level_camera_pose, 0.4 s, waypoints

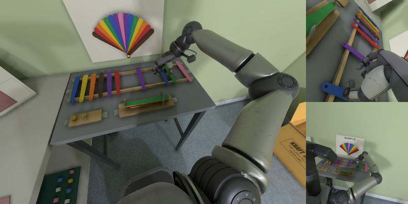R 42 334 420, 0 100 -4, -100 0 4, 15, tips 14 20 91, 14 59 92, 6 36 62, -8 34 55. Base. Camera 389, 0 79 61, 100 0 0
R511584355500600496400500504015t500500500i500500500m500500500r500500500 B500500500

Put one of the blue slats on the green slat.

R516588362500600500403500476015
